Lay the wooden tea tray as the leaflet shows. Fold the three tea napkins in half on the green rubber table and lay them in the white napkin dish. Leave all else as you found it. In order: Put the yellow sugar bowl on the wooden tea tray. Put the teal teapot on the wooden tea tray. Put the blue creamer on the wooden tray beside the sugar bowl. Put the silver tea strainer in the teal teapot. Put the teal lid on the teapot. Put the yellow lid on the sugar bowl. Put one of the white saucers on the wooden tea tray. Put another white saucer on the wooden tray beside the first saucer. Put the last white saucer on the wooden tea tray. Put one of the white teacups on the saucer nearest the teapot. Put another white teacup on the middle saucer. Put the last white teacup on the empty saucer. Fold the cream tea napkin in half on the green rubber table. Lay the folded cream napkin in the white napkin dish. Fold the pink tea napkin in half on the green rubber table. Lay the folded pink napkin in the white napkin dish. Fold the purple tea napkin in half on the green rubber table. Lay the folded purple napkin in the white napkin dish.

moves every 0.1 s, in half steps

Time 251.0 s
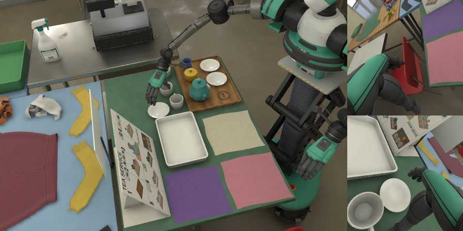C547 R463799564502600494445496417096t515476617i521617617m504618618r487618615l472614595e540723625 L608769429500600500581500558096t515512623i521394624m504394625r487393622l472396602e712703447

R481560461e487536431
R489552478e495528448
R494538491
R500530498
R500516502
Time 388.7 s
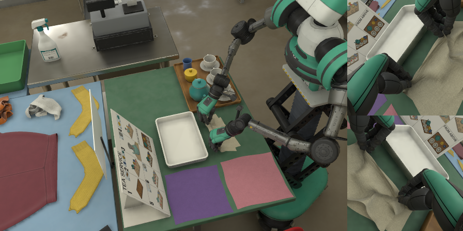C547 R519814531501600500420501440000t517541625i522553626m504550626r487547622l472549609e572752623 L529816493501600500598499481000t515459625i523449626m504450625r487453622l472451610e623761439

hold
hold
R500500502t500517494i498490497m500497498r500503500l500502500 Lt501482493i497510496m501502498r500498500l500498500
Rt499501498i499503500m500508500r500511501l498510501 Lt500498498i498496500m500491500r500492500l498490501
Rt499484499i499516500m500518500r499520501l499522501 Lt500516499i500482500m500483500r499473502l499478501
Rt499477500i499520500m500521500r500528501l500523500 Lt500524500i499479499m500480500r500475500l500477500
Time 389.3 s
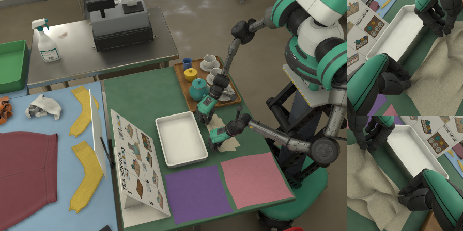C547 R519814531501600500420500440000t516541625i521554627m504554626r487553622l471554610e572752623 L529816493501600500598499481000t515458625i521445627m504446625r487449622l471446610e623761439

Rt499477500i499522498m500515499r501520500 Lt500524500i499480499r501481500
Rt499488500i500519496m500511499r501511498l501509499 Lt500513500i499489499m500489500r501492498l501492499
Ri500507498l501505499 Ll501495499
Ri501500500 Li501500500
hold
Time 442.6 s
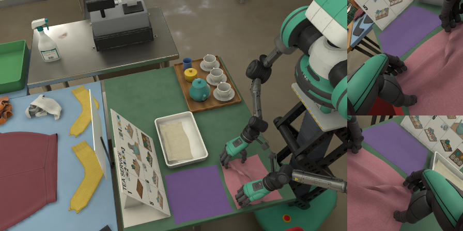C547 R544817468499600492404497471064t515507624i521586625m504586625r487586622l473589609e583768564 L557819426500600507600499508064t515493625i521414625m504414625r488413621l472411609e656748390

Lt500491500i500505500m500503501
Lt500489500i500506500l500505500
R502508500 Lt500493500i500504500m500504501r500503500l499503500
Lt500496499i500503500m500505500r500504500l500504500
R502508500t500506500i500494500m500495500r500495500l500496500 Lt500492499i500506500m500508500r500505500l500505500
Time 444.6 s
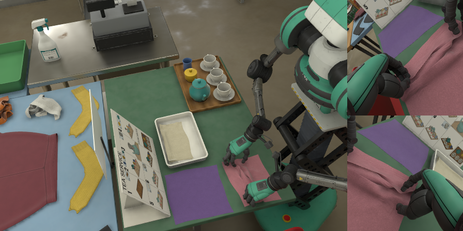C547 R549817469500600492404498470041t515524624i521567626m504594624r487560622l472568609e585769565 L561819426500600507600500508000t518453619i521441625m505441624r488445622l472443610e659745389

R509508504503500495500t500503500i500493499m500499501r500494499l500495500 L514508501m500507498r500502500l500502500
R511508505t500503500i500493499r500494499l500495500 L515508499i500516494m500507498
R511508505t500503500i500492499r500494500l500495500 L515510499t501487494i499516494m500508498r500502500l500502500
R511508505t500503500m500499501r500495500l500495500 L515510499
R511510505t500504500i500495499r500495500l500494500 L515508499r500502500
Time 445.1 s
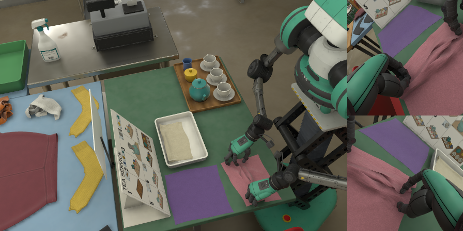C547 R551817470501600493405499470035t515528624i521560626m505595625r487552622l472561609e585769566 L563819427500600507600500508000t516451619i521444624m504442624r488447622l472445610e660744388

R509510504i500499499r500494500l500494500 L515508497i499513495l501501500
R509508504t500504500m499499501l500494500 L513510499i499514495m500508497
Rt499503500l500494500 L511510498
Rt499504500m499499500l500494500 L511508498t502489495r500501500l500501500
Rt500504500i500501500m500499500l501495500 Lt502488495i499515494m500505499l500502500
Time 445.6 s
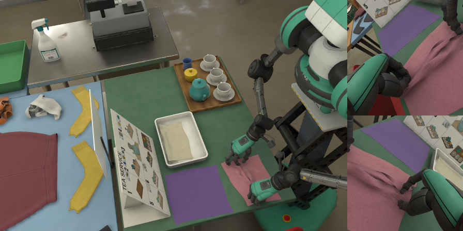C547 R552817470501600493405499470032t515533624i521560625m504598625r487547622l472552610e586769566 L564819426500600507600499508000t516450619i521444625m504447623r488448622l473446610e661743388

Rt500504500
Rt500504500 Lr500501500
Rt500504500 Lt502487494i498516494m500505498r500502500l500501500
Rt500504500i500501500
Rt500504500 Ll500501500
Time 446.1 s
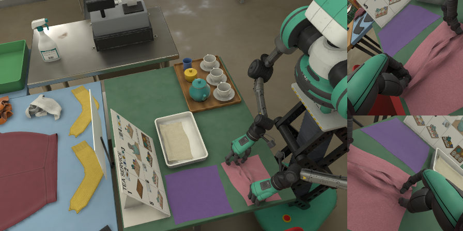C547 R552817470501600493405499470026t515539624i521561625m505599624r487547622l473549610e586769566 L565819426500600507600499508000t515450620i522445626m504448624r488451622l473448610e661743388

Rt500504500 Li498516493m501505498l500501500
Rt500504500 Lt503486493i498517493r500501500
Rt500505500i500501500 Lm501505498l500501500
hold
Rt500503500
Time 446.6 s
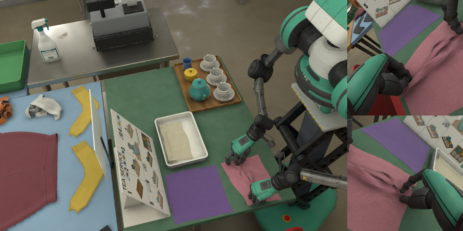C547 R552817470501600493405499470022t515544625i521562625m505599624r487547622l473549610e586769566 L565819426500600507600499508000t516450620i524446625m504448624r488452622l472450610e661743388

Rr499508501l498505501 Lm500506498
Rt501511495i499495499m499494501r500528500l499524500
Rt501514493i499493498m499493501r499525500l499523500 L506508501t502487493i496514494m500505498
R502502502t500499498i500501500m499491501r500522500l501523499 L506504499t501501500i497504498m500494501r499491501l498492502
R502498502t500475502i500514501m500488501r501515499l500515500 L506498499t500525505i498483501m499481502r499472502l497479502
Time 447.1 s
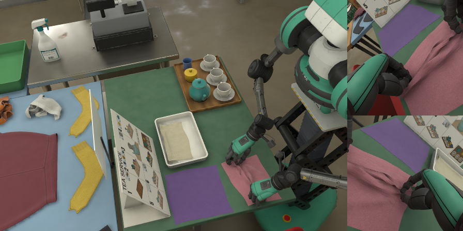C547 R552817470502600493405500470016t515548622i521562625m504595625r486574622l472575610e586769566 L565818426501600507600499508000t515451620i522445626m504447624r487448623l471446611e661743388

R502492502t500462502i500521500m500488500r501512499l501513499 L504490499t500537505i499473500m500469502r500469501l499470501
R500484500t500465502i500520500m500491500l501507499 L500482500t500535504i501472500m500472501r500472499l502472498
R498478500i500513500r500504500l501505499 L500480502t500523500i499482499m501482499r501486498
R500478500i500505500m500499500 L500478500m501493499l502492498
R500480500i500501500l500502500 L500480500m500498500
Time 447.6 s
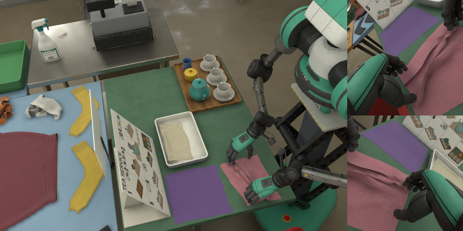C547 R552813470502600493404500470059t515510625i521585626m504584625r487585622l472586609e585769566 L565814426501600507600498508058t515489624i521416625m504415625r487416622l472415610e661740386

R500480500 L500480500r500499499
R500484500 L500484500
R500488500 L500488500
hold
hold
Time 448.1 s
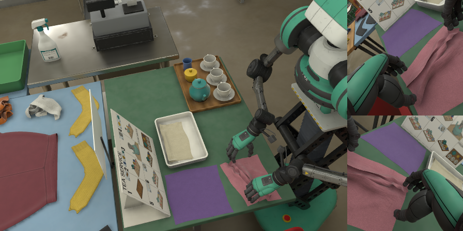C547 R552809470503600494404501470060t515509625i521584625m504584625r487585622l472587609e585769566 L565811426501600507600498508060t515491624i521416625m504415625r487415621l473414609e661738385

hold
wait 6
R496500499t500502500i500497500m500497500r500497500l500496500 Lt500496500i500504500m500504500r500504500l500503500
R490500498500500502500t500508500i500491500m500491500r500491500l500491500 L500500500500498502500t500490500i500509500m500509500r500509500l500508500
R485502494499498504500t500511500i500488500m500488500r500488500l500489500 L500502502t500496500i500501500m500501500r500506500l500505500
R483504494497498503500t500502500i500497500m500497500r500494500l500496500 L500502502500498500500t500488499i500505500m500502499r500505500l500505500
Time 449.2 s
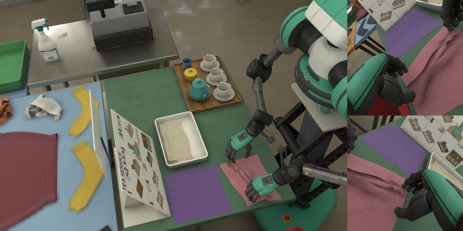C547 R550810469501600493405499470043t515517625i521575625m504575625r487575622l472577609e584768566 L565811427500600507600499509049t515484624i521421625m504420626r487422621l473420609e661738385

R483502494497498503500t500507499i500496500m500499500r500495500l500496500 L500502502500496500500t500498500i500503500m500504500r500503500l500501500
R481502494499498506500t500501500i500498500m500498500 L500502502500496502500t500497500i500505500m500505500r500505500l500504500
R481504492499498506500t500504500i500496500 Lt500499501i500504500m500505500
R483504494499498504500t500505499i500497499m500498499 L500502500500498502500t500497500i500502500m500501500
R487502495497500503500t501517496i500491498m500496499 L500502500t501486498i500507499m500503499
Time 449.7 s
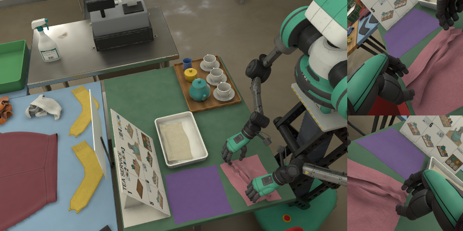C547 R545810468497600492405495468037t515521625i521572625m504573625r487572622l472575609e583768565 L565811427499600507599500511039t515479624i521426625m504425625r487427621l472424609e662740386

R491502496497500503500t500503499i500498500m500499500 L500502500500498500500t500498500i500501500m500501500
Rt501508499i500496500m500497500 Lt500490498i500506499m500504499
R498500500t499492502i500505501m500501501 Lt499507501i500498500m500501500
hold
hold
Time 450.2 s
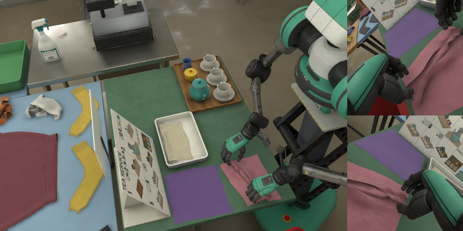C547 R543811467496599491405493468032t515524624i521571625m504572625r487572622l472575609e583768565 L565812427499600507599500512034t515477624i521428625m504427625r487427621l472424609e662740386

R500502500 L500502502i500498501
R500506500 L500506502
R502510500e496496501 L500512500
R502514500 L500514500
R500516502 L500514500
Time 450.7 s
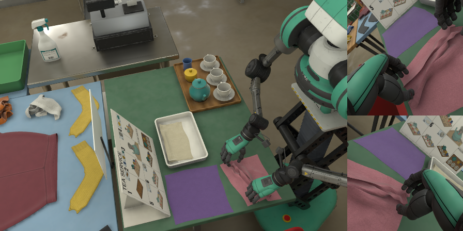C547 R543813467496599491405493468034t515522624i521572625m504572625r487572622l472575609e582767565 L565814427499600507599500512037t515479624i521427626m504427625r487427621l472424609e662742387

R500516500 L500516500
R500512500 L500512500
R502508500 L500508500
hold
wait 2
R500500500 L502502502
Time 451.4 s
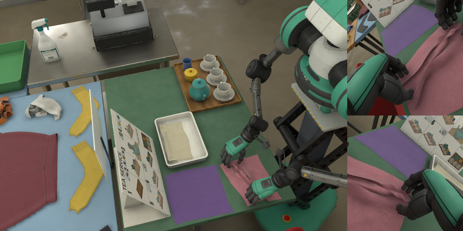C547 R544816467496599491405493468034t515522624i521572625m504572625r487572622l472575609e583768565 L565817427499600507599500512037t515479624i521427626m504427625r487427621l472424609e662744389

R500504500 L502504502
R500506500 L500504500
R500504500 L500504500
R500504500 L500504500
R500506500 L500504500
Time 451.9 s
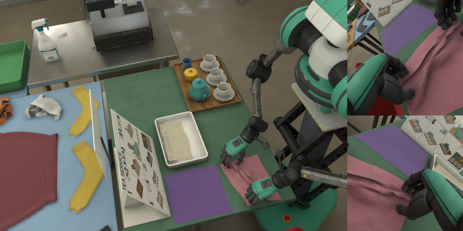C547 R543817467496599491405493468034t515522624i521572625m504572625r487572622l472575609e584768565 L565818427499600507599500512037t515479624i521427626m504427625r487427621l472424609e662744389

R500506500 L500504500
Rt501499500 L500506500
hold
hold
R498506500
hold
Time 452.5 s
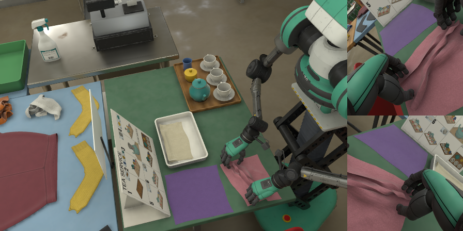C547 R543817467496599491405493468035t514522624i521572625m504572625r487572622l472575609e584768564 L565818427499600507599500512037t514479624i521427626m504427625r487427621l472424609e662745389

R500506500t502499501 L500504500
Lt501501501
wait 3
Lt502501500
R500506500502500498500
R500506500503500497500t503498500 L500504498500500498500
R500506500501500494500 L500506498501500496500
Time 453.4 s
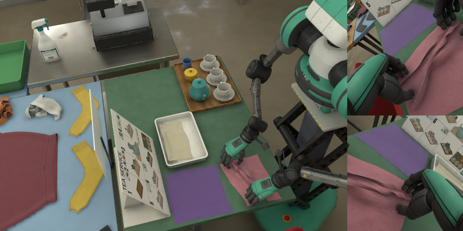C547 R543817467498600492405495468035t515522624i521572625m504572625r487572622l472575609e583768564 L565818427500600507599499512037t515479624i521427626m504427625r487427621l472424609e662745389

R500506500501500494500 Lt502501500
R500506500 L500504500
Rt499500500 Lm500499501
Rt498501500r500498500l500498500 L500506500
Rt499506499i500498500r500495500l500495500
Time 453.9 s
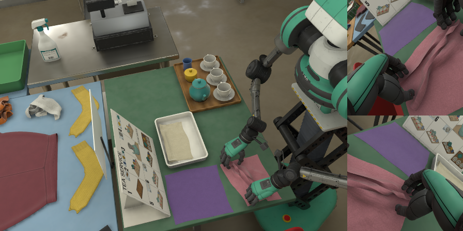C547 R543817467499600492405497468036t516521624i521572625m504572625r487572622l472574609e583768563 L565819427501600507599499512037t515480624i521427626m504428625r487427621l472424609e661745389

Rt499510498i500496499m500498500l500495500
Rt500510498i500495499
Rt500505499i500497500r500498500l500498500
Rt500500501r500498500l500498500
Rm500498500 Lt501497500i500504500m500501501r500502500l500502500
R498506500500500500500t500506499i500496499m500495500r500498500l500498500 L500506500t500495500i500506500m500504501r500505500l500504500
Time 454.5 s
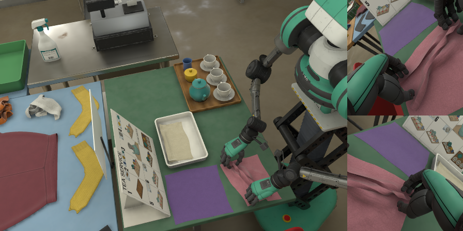C547 R543817467499600492405497468025t516529624i521567625m504571624r487566622l472568609e583768563 L565819427501600507599499512037t515480624i521428626m504428625r487427621l472424609e661745389

R496508499t501515496i500492498m500493499r500498500l500498500 L496506499i500506500
R496506499500500500500t501516495i500491498m500493499r500498500l500497500 L496506499t500495500i500506500m500505500r500505500l500504500
R496506499500500500500m500494499r500497500 L496508499500498500500t500495500i500506500m500505500r500505500l500504500
R496506499t500506498i500495499m500495500r500497500l501497500 L496508499i500506500m500504500l500505500
R496506499500500502500m500495500r500497500l501497500 L496506499500500500500t500499500i500507500m500504501r500505500l500505500
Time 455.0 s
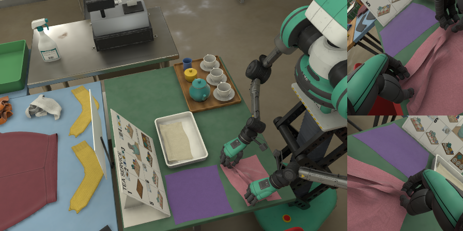C547 R542818466498600492406495468004t516543619i521559623m504565623r487563622l472565609e583768563 L563818427500600507599499513027t515477625i521436626m504434625r487434621l472430610e661746390

R494506499t500504499i500496499 L494506499i500507499m500505500r500505500l500506500
R494508499m500496500r500498500l500498500 L494508499502500502500i500507499m500505500l500506500
R494508499500502500500t501505499i499495499r500498500l500498500 L494506499i500506500m500505500r500505500l500506500
R494506499500502502500t501506498m500497500r500497500l500498500 L494506499i500504500m500505500r500505500l500506500
R494506499500500502500i499495499l500498500 L492506498500500502500i500505500m500505500r500505500l500506500
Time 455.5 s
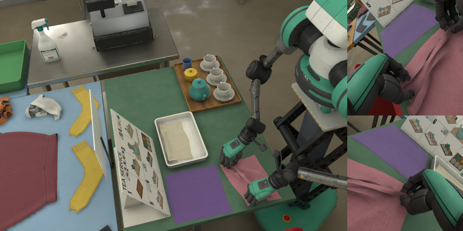C547 R541818466496600491405493468000t516544620i521558624m504560623r487559622l473561609e583768562 L562818427499600507599500512022t515480625i521446626m504440626r487442621l472440610e660747390

R492506498t501507498i500494499m500497501r500498500l500498500 L492506498i500506499m500506500r500505500l500506500
Rl500498500 Lm500506500r500505500l500506500
Rt501508497i500494498m500498500r500498500l500498500 L494506499i500504499m500506500r500505500l501506500
Rt501509497i500493498m500498500r500498500l500497500 Lm500506499r500505500l501506500
Rr500498500 Lm500506500r500505500
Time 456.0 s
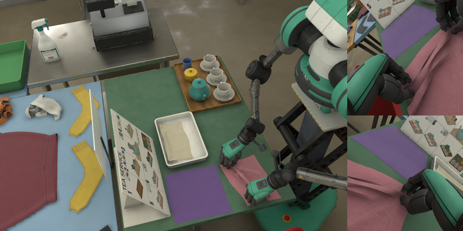C547 R540818466495599491406492468000t516543621i521557624m504557623r487556622l473558609e583768562 L560818427498600507599501512013t515478625i521453625m504448626r487449622l472449610e660747390

L500508498t500490499m500502499
Rt501510496i499492497m501497500r500498500l500499500 Lt501482496i499505498m501503498
Rl500499500 Lt502476494i499509496m501505497
Rt501511496 Lt502476493i499510496m501505498
hold
